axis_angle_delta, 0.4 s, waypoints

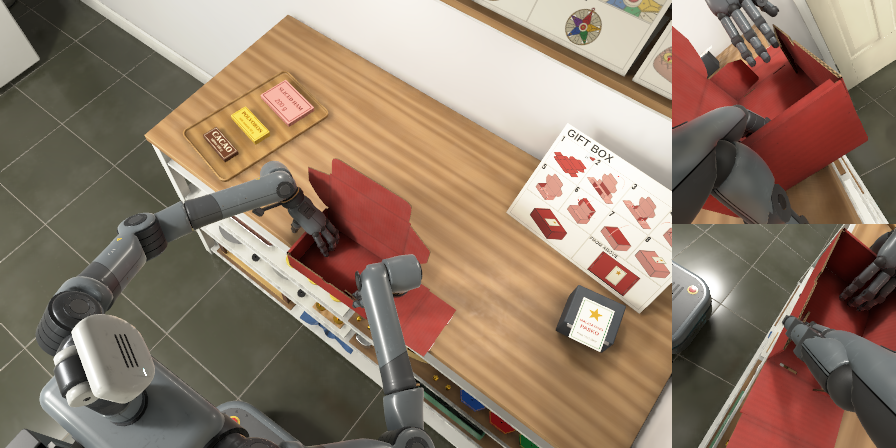R 547 -196 909, -8 -44 -89, 13 88 -45, 29, tips 59 103 74, 34 144 95, 6 153 101, -22 145 97. L 626 104 837, -2 -3 -100, -2 100 -3, 96, tips 16 11 122, 29 -104 124, 6 -105 125, -18 -104 121. Base. Camera 107 -406 2245, 37 30 -88, 59 -81 -3

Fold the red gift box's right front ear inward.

right position: -0.9 -5.5 0.2; rotation: 0.12 -0.05 -0.99 15.8; gripper: 2.9; thumb: 0.0 0.0 0.0; index: 0.0 0.1 -0.1; middle: 0.0 0.0 0.1; ring: 0.0 -0.1 0.0
left position: -0.3 0.1 -1.1; rotation: 0.90 0.42 -0.15 2.6; thumb: 0.0 -0.1 0.0; index: 0.0 0.0 0.0; middle: 0.0 0.2 0.1; ring: 0.0 0.0 0.0
base: 0.0 0.0 0.0
